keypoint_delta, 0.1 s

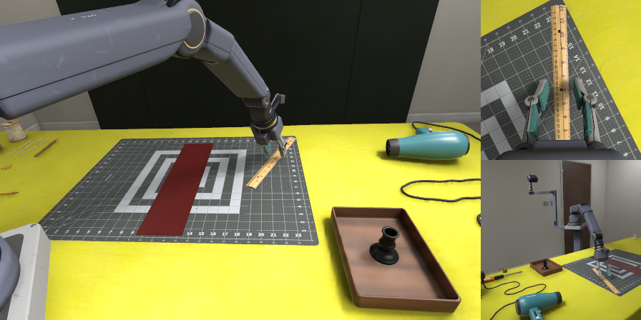R 80 394 711, 24 87 43, 87 0 -49, 40. Camera 1192, -3 51 86, 100 6 0

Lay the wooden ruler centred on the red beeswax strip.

R501511500500500499500500499
